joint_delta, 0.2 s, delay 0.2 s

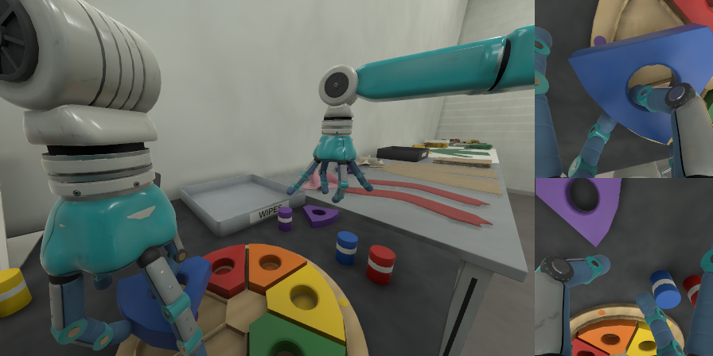R joints 83 42 -72 79 89 -88 -129, 536 -172 104, -1 0 -100, -100 -4 1, 37, tips 0 -25 123, 92 0 112, 0 25 123, -92 0 112. L joints 93 44 -91 128 -93 72 71, 310 107 72, -1 0 -100, 85 -52 -1, 18, tips 0 16 122, 76 0 121, 0 -15 122, -75 0 122. Torso joints 403. Base. Camera 170 -6 243, 96 -6 -27, -7 -100 0

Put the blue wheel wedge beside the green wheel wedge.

R507473502396497497245501t500501500i504500496m500499500r496500496 L514423508525483510645485t500492496i500500500m500510495r500500500 B500500500
